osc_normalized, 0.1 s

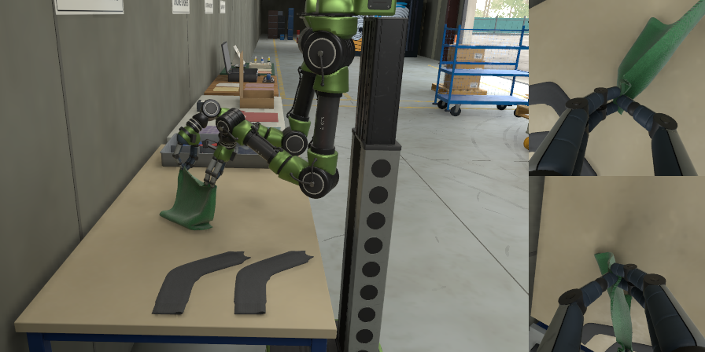R 565 -135 998, 17 11 -98, -80 -56 -20, 0, tips 0 -7 144, 12 0 146, -12 5 147. L 443 41 997, 40 15 -90, -25 -93 -27, 0, tips 0 9 144, 12 -4 147, -12 -3 146. Base. Camera 251 1595 1556, 0 -95 -32, -100 -1 2

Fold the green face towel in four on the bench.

[-0.049, -0.034, -0.047, 0.000, 0.000, 0.000, 1.00, 0.000, 0.000, 0.000, 0.000, 0.000, 0.000, 0.000, 0.000, 0.000, -0.047, -0.034, -0.048, 0.010, 0.029, -0.007, 1.00, 0.000, 0.000, 0.000, 0.000, 0.000, 0.000, 0.000, 0.000, 0.000, 0.000, 0.000, 0.000]
